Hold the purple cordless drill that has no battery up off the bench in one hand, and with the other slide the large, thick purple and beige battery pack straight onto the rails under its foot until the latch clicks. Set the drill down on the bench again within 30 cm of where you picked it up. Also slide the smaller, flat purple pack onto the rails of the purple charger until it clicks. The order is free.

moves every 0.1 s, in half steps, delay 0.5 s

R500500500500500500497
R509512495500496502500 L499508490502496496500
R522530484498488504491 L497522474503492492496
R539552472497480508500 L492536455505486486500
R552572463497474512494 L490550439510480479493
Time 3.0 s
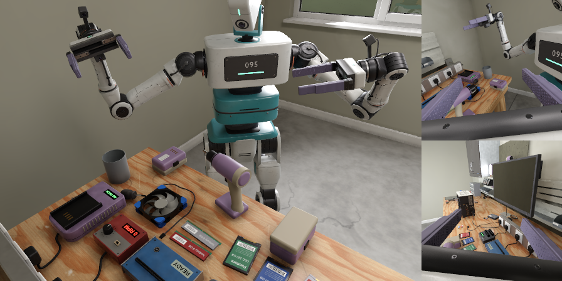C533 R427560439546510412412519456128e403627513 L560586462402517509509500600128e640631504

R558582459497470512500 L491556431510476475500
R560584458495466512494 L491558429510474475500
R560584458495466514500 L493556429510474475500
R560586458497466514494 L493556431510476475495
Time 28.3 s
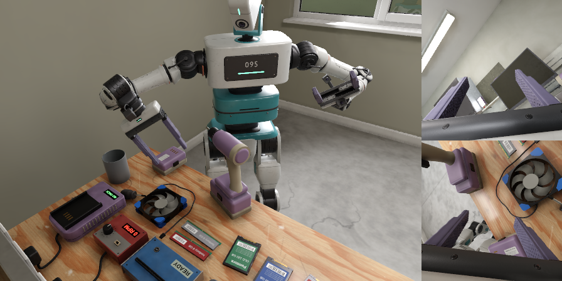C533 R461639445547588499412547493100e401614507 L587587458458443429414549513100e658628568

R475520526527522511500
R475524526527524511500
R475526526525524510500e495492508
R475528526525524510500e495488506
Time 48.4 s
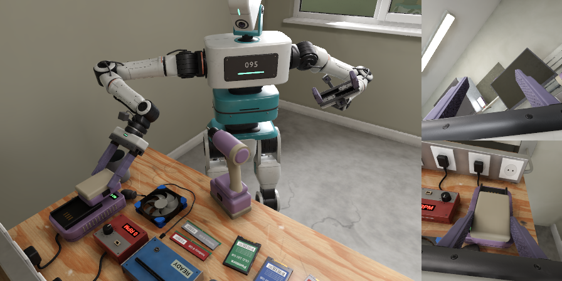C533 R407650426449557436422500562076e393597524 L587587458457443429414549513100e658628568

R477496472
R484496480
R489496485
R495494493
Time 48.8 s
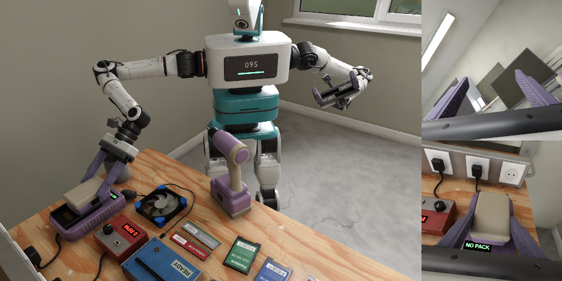C533 R400651417449558436422500562076e394595521 L587587458457443429414549513100e658628568

R500494500
R502494504
hold
hold
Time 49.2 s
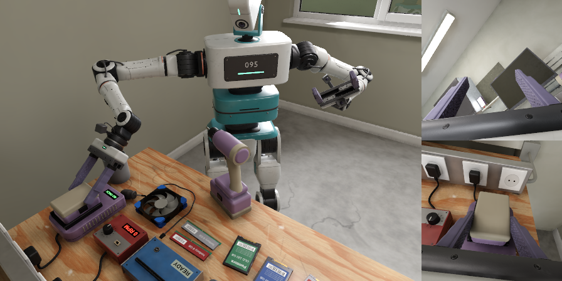C533 R395651410449558436422500562076e395594518 L587587458457443429414549513100e658628568

R502494502
hold
hold
hold
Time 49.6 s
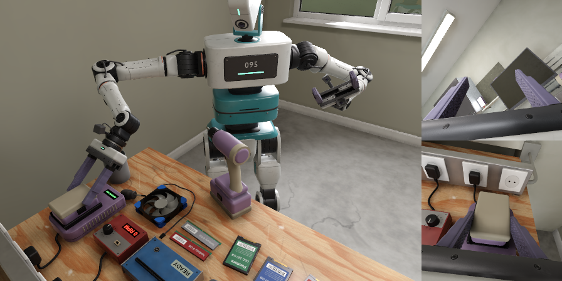C533 R395651409449558436422500562076e395594517 L586587458457443429414549513100e658628568

R502496502
hold
hold
hold
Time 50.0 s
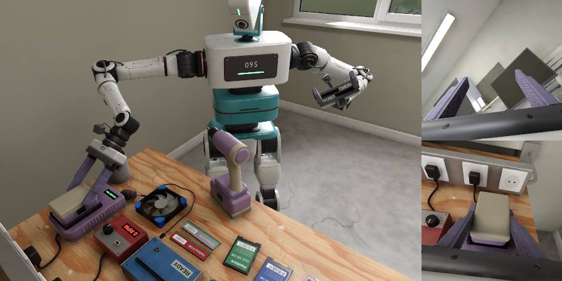C533 R394651409449558436422500562076e395594517 L587587458457443429414549513100e658628568

R502496502500500502524
R502498502500500500500
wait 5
R502492504
R507474511
R513452515
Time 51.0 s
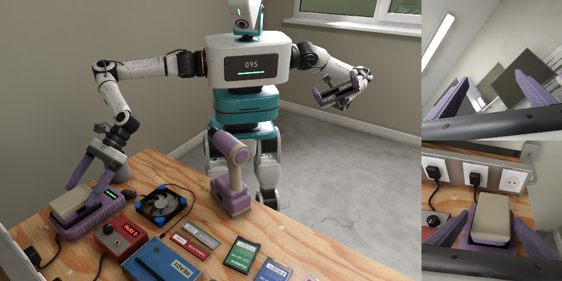C533 R395650409449557436421500562100e395594517 L587587458458443429414549513100e658628568

R514434517
R516426520
R516426520
R512438517
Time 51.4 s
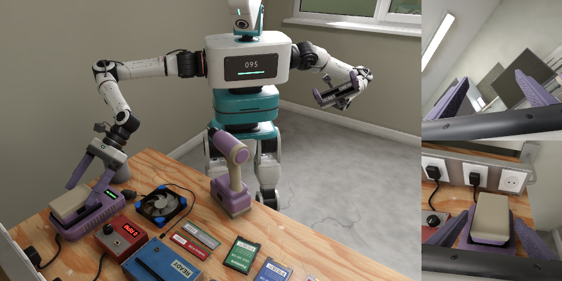C533 R395649410449558436422500562100e395594518 L587587458457443429414549513100e658628568

R509454511
R505474507
R502490502
hold
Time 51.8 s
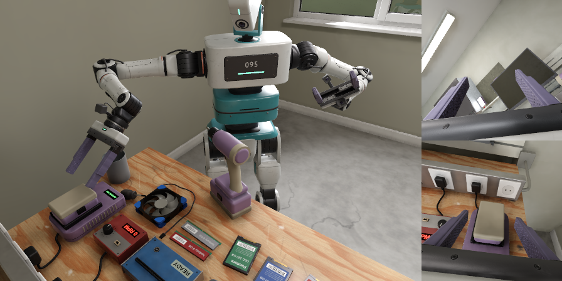C533 R398635414449558436421500562100e394595521 L587587458457443429414549513100e658628568

hold
hold
hold
hold
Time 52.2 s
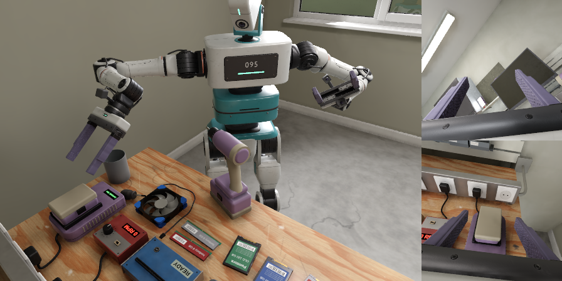C533 R400626416449558436421500562100e394594522 L587587458457443429414549513100e658628568

R498502498
hold
hold
hold
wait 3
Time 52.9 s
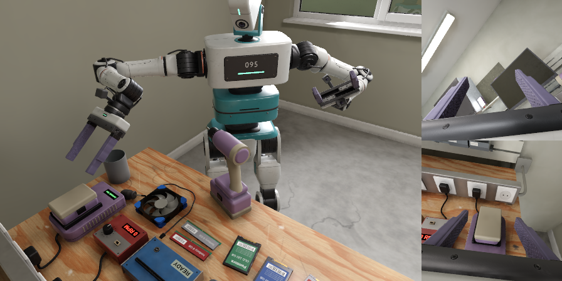C533 R400627416449558436422500562100e394594522 L587587458457443429414549513100e658628568

hold
hold
hold
hold
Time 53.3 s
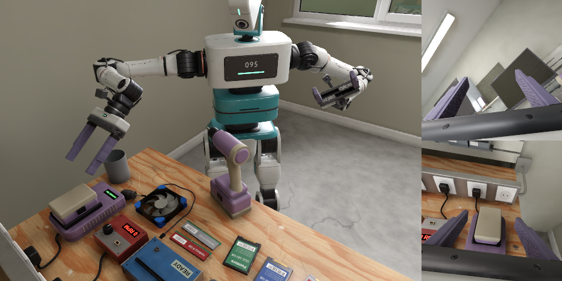C533 R400627416449558436422500562100e394594522 L587587458457443429414549513100e658628568

hold
hold
hold
hold
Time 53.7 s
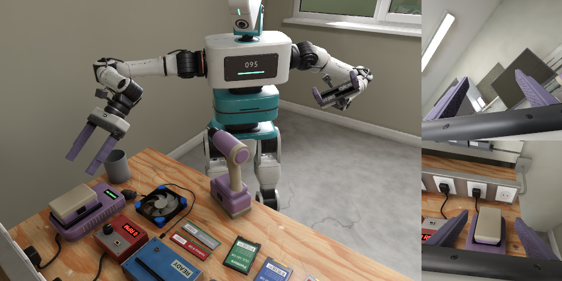C533 R400627416449558436422500562100e394594522 L587587458457443429414549513100e658628568

done
